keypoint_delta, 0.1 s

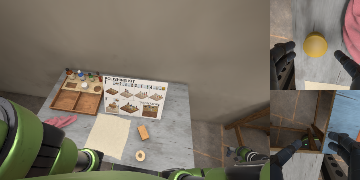R 501 726 12, 11 98 -15, 11 -16 -98, 53, tips 0 -36 146, 12 34 146, -12 34 146. L -523 809 144, 0 100 0, 16 0 99, 79, tips 0 48 145, 12 -47 147, -12 -47 146. Base. Camera 887, 0 85 53, 100 0 0

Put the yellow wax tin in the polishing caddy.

R500500500499501504500499496t500500500i500500500m500500500 L502524501499501503496501495t500500500i500500500m500500500 B500500500
